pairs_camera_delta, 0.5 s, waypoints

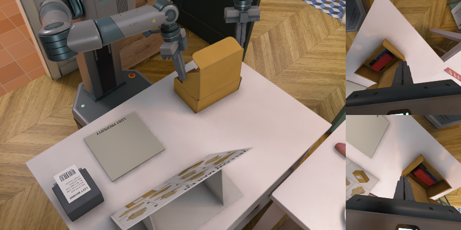R 37 -145 1165, 24 72 66, 36 -69 62, 2. L 272 -271 1270, 6 82 57, 100 -6 -2, 2. Base. Camera 1021, 3 -60 -80

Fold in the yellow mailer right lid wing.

R: position x=+24 y=-8 z=+32 rotation rx=-5.9 ry=+31.6 rz=+18.9 grip=-2 | L: position x=-36 y=+23 z=+6 rotation rx=-13.7 ry=-20.6 rz=-27.6 grip=-1 | base forward=+0 left=+0 turn_left=+0.0
